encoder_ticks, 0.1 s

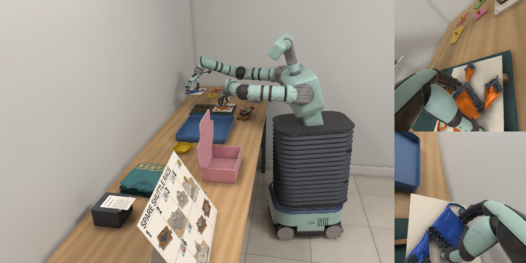R joints 90 51 -34 60 102 -93 18, 728 -246 152, 0 0 -100, 85 52 0, 60, tips 13 6 104, 18 78 105, 4 80 105. L joints 112 16 -82 77 90 -58 49, 522 -207 35, 1 0 -100, -52 85 -1, 77, tips 13 5 105, 18 -84 106, 3 -85 105. Torso joints 121. Base. Camera 597 1988 821, 5 -91 -40, -100 -3 -6
3077,2634,1657,2729,3210,989,2254,60,13,6,104,18,78,105,4,80,105,3321,2225,1111,2919,3074,1392,2611,77,13,5,105,18,-84,106,3,-85,105,121,0,0,2048

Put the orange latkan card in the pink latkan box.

3078,2634,1656,2729,3210,989,2254,45,13,16,104,17,70,106,4,80,105,3320,2224,1111,2915,3081,1390,2607,67,13,0,104,18,-79,105,3,-79,106,121,0,0,2048
